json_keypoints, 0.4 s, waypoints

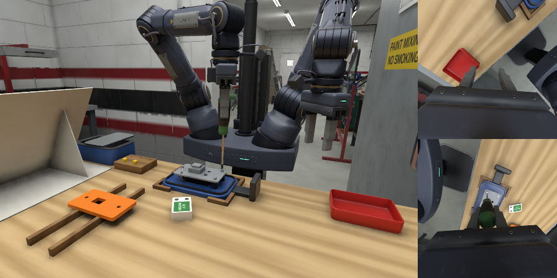R 402 57 1094, 1 -1 -100, 91 42 0, 29. L 366 292 1033, 0 0 -100, -77 -64 0, 52. Base. Camera 982 274 1198, -88 -39 -28, -41 91 1
{"right": {"points": [401.2, 58.2, 1213.8, 379.8, 47.1, 1093.7, 424.0, 67.7, 1093.8]}, "left": {"points": [366.3, 292.5, 1152.5, 338.7, 268.7, 1032.6, 393.9, 315.2, 1032.4]}, "base": [0.0, 0.0, 0.000]}

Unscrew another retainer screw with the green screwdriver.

{"right": {"points": [401.9, 58.3, 1214.4, 393.4, 61.4, 1094.4, 411.1, 52.0, 1094.5]}, "left": {"points": [365.1, 292.8, 1152.3, 338.1, 269.0, 1032.3, 393.7, 315.1, 1032.4]}, "base": [0.1, -0.4, 0.000]}
